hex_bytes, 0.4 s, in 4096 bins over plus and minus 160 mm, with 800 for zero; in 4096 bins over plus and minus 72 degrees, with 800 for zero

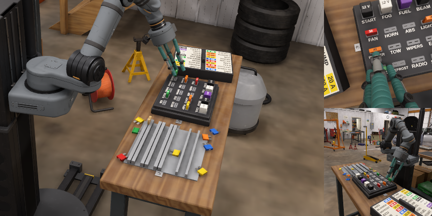R 157 844 1570, 49 87 -11, 22 -24 -95, 34. Base. Camera 927, 6 55 83, 99 -11 0

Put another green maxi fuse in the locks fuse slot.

7C97E286D7FB8067FECD0800800800
